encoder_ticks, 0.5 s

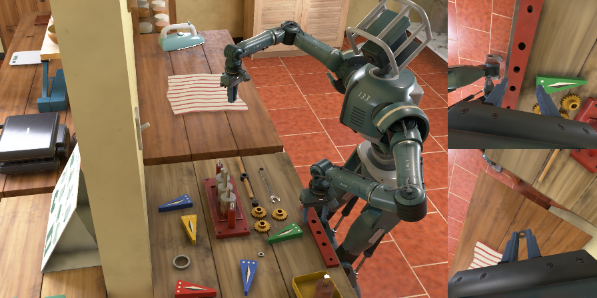R joints 113 54 -112 87 -77 87 -102, 504 -335 219, 0 0 -100, 74 67 0, 16. L joints 71 71 -88 130 74 -82 -31, 332 273 73, 1 1 -100, 100 0 1, 58. Torso joints 413. Base. Camera 876 1459 1269, -15 -80 -58, -98 18 1
3333,2663,768,3041,1175,3036,889,16,2855,2859,1048,3522,2895,1118,1696,58,413,0,0,2048

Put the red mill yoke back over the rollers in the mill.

3333,2663,768,3041,1175,3037,889,0,2806,2899,1021,3531,2841,1172,1681,58,413,0,0,2048
